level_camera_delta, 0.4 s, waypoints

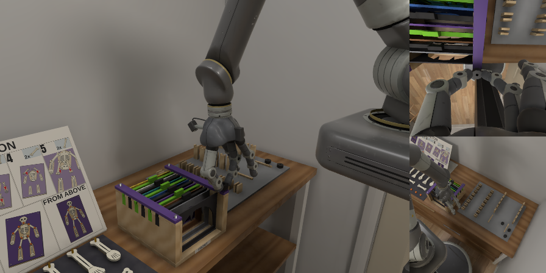R 64 402 763, 11 99 -4, 66 -4 75, 18, tips 0 -23 176, 30 95 176, 0 18 177, -30 95 176. Base. Camera 559, 1 35 94, 100 -4 0

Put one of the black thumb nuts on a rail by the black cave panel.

R501501499499606500485t500515495i500500500m500477490r500500500 B501500500
